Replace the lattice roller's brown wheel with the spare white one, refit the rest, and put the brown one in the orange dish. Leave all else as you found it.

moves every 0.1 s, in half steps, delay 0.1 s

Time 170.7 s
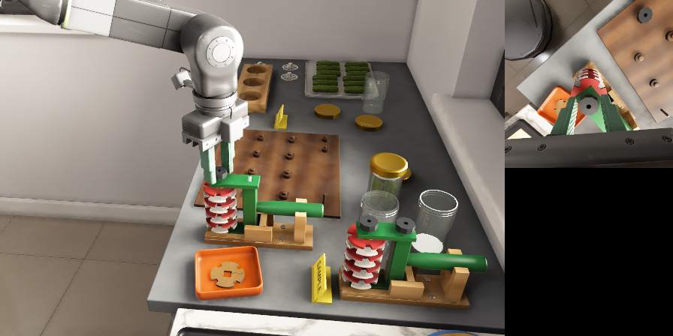C534 R488614419500600500546500589033e409511399

R497498500500394500500
R497498500500394500500
R496498499500392500500
R497498498500392500500
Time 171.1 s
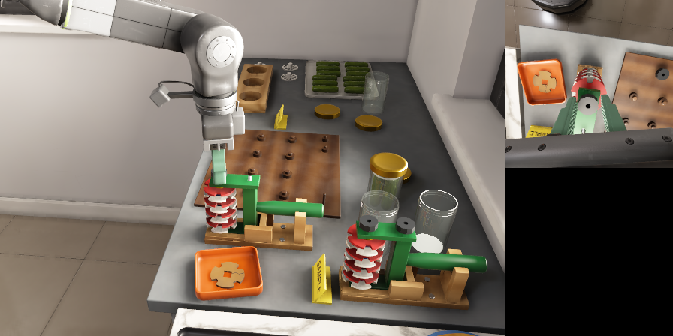C534 R488614419500600500468500595033e409511399

R498498499502394501500
R497498500502394501500
R497498500501392498500
R497496500501392498500
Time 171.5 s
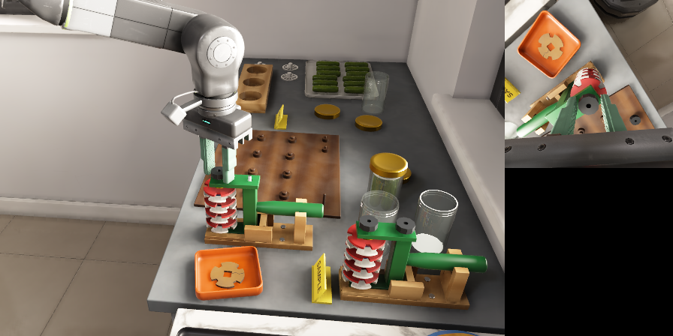C534 R488614419500600500409500542033e409511399

R497498498500394500500
R498500499500394500500
R498498499500394500500
R497496500500392500500
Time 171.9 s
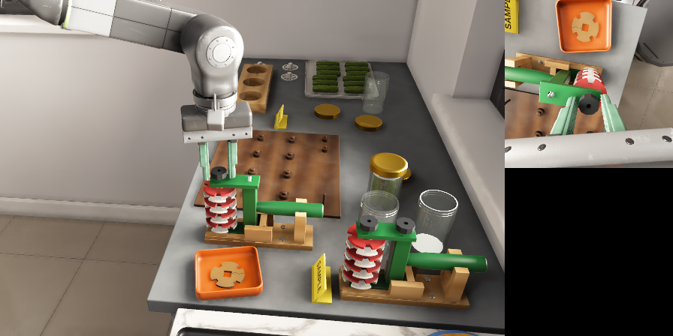C534 R488614419500600500407500464033e409512399

R496498499500392500500
R496498499501394498500
R497498500501394498500
R498498499500392500500
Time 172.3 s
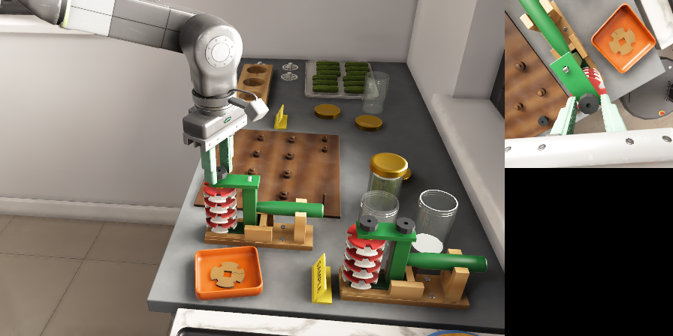C534 R488614419500600500461500408033e408511399

R498500499500400500500
R497498500500438500500
R497498500500478500500
hold
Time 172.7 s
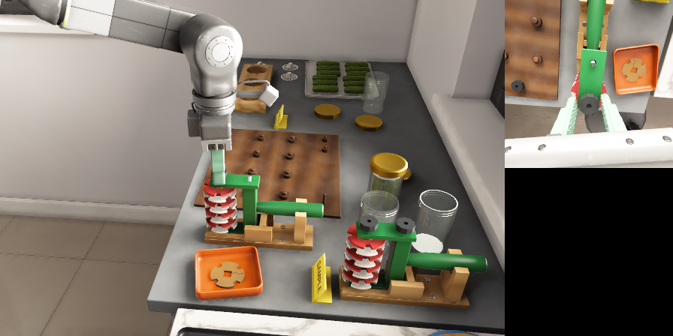C534 R488614419500600500509500400033e409511399

R498498499500500500488
hold
hold
R496498499
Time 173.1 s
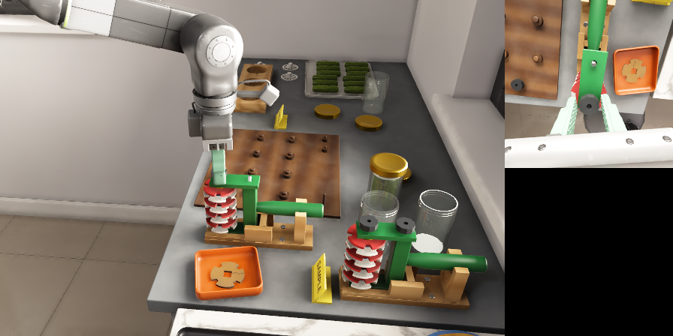C534 R488614419500600500509500400027e409511399

hold
hold
R497498500500508500492
R497498500500546500500
R497498500500586500500
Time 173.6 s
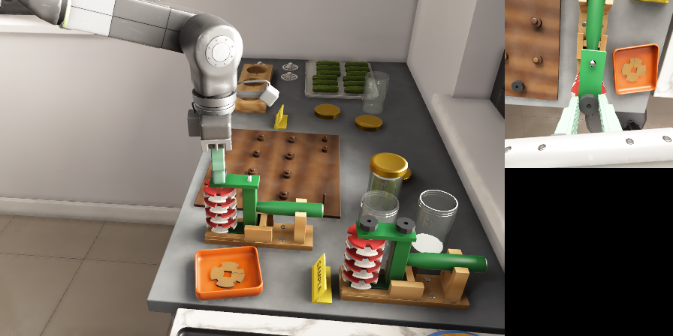C534 R488614419500600500494500400026e409511399

R496498499500604500500
R496498499500606500500
R497498500500606500500
R497498500500606500500
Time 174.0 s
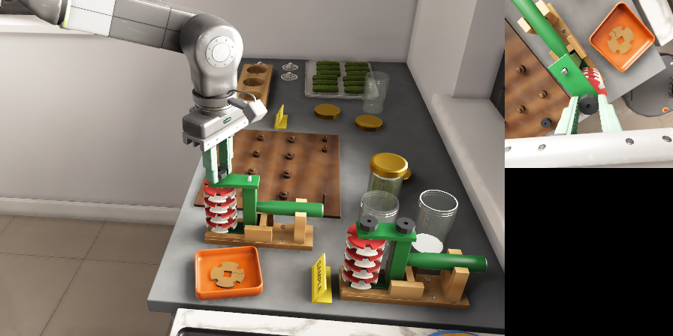C534 R488614419500600500425500434026e409511399

R497498500500608500500
R496498499500608500500
R497498500500608500500
R497498500500606500500
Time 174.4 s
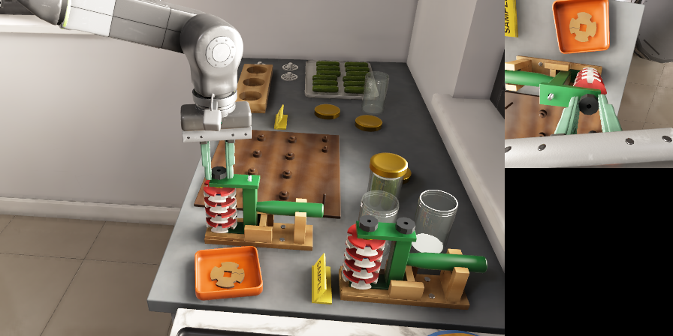C534 R488614419500600500400500509026e409511399

R497498500500606500500
R496498499500608500500
R496498499500608500500
R497498500499606502500
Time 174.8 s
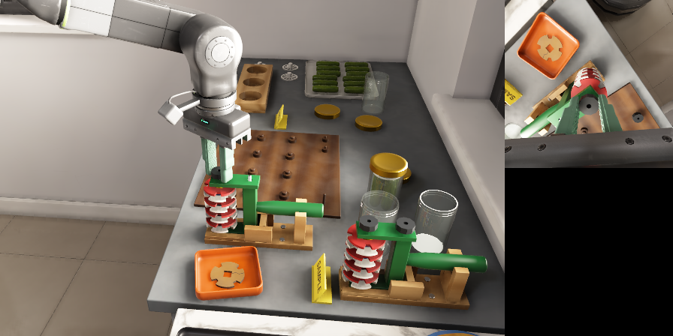C534 R488614419500600500437500578026e408511399

R497498500499606502500
R497498500500608500500
R497498498500608500500
R497498498500608500500
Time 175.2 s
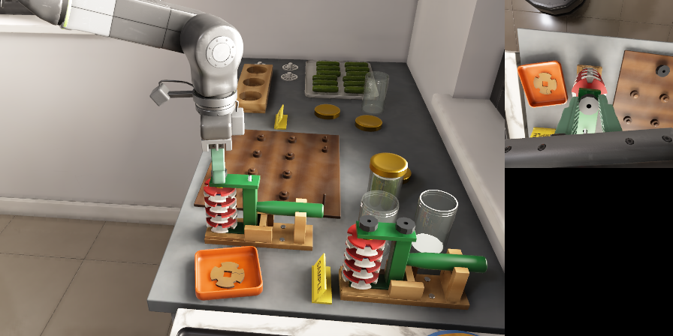C534 R488614419500600500513500599026e409511399

R498498499500608500500
R497498500498606499500
R497498500498606499500
R497498500500608500500
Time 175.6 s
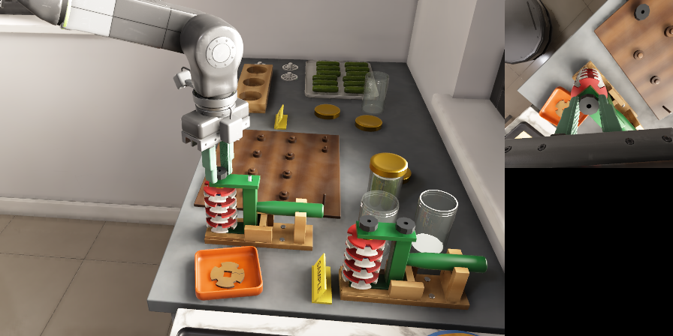C534 R488614419500600500580500560026e409511399

R497498498500608500500
R497498498500606500504
R496498499500606500500
R497498500499608502500
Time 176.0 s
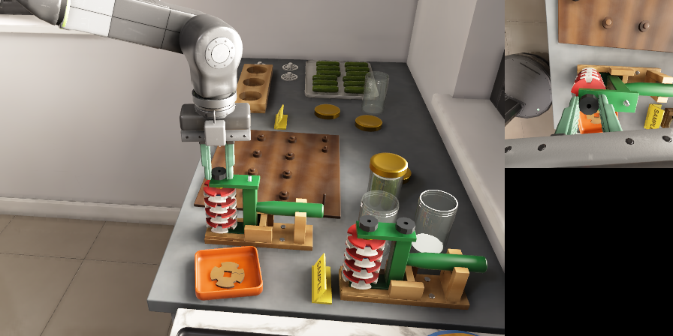C534 R488614419500600501599500483026e408511398

R497498500499608502500
R497498500500600500500
R497498500500562500500
R496498499500522500500
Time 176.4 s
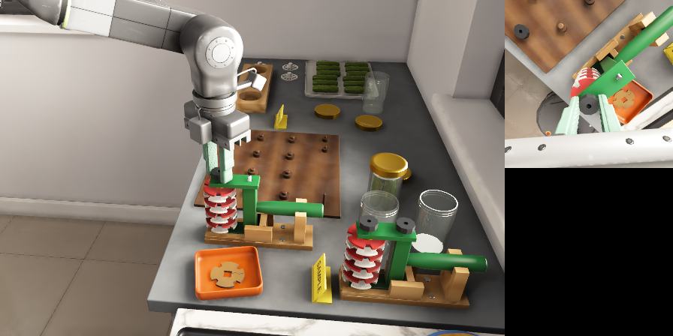C534 R488614419500600500567500426026e409511399

hold
hold
R497498500500500500510
R497498500500500500508
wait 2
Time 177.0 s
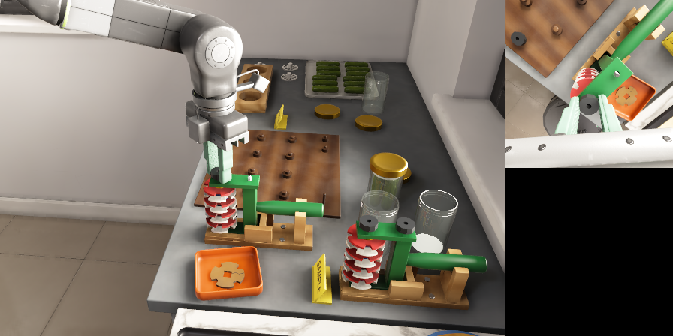C534 R488614419500600500566500425033e409511399

R497498500500492500500
R498498499500456500500
R498498499500416500500
R497498498500396500500
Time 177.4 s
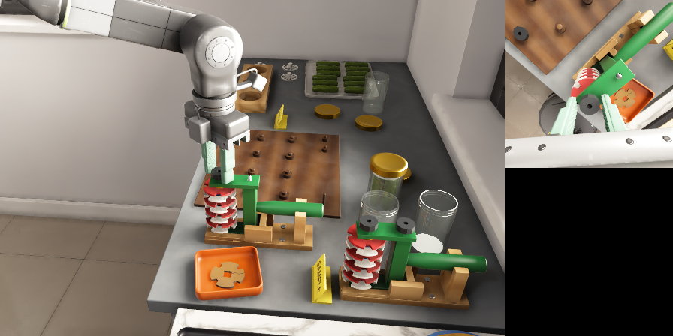C534 R488614419500600500581500441034e409511399

R496498499500392500500
R497498500500394500500
R497498500500394500500
R497498500502392501500
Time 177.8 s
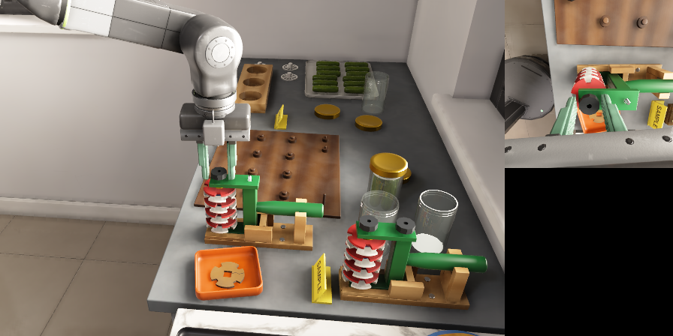C534 R488614419500600500598500517034e409511399

R497498500502392501500
R498498499500394500500
R498498499500394500500
R496498499500392500500
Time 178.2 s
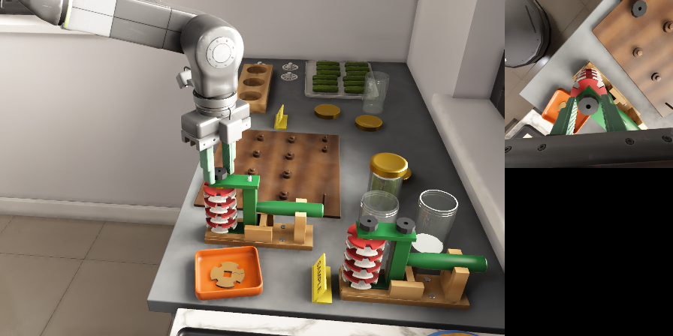C534 R488614419500600500555500583034e409512399

R496498499501392498500
R497498500502394501500
R498498499500394500500
R498498499500392500500
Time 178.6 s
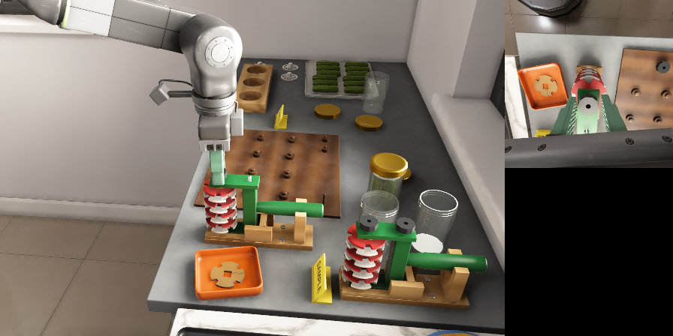C534 R488614419499600500478500598034e409512399

R496496499500392500500
R497498500500394500500
R497498500500394500500
R498498499500392500500
